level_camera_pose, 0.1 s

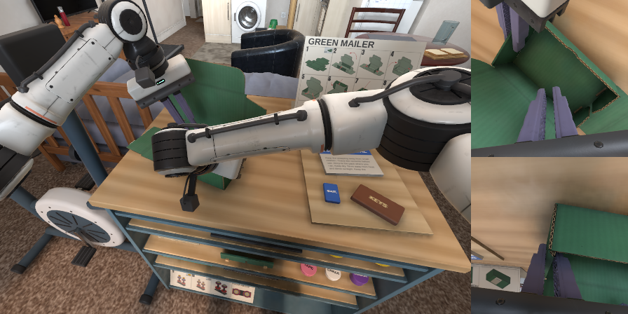R -2 390 391, 33 70 63, -90 2 44, 12. L -114 328 449, 29 95 13, -88 32 -36, 12. Base. Head 5 44. Camera 432, 0 69 72, 100 0 0
R500597348533570563410502544012 L471582362529595513412532464012 B500500500 E500500

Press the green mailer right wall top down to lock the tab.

R500598348534570563411504545008 L478582360535593511408537489009
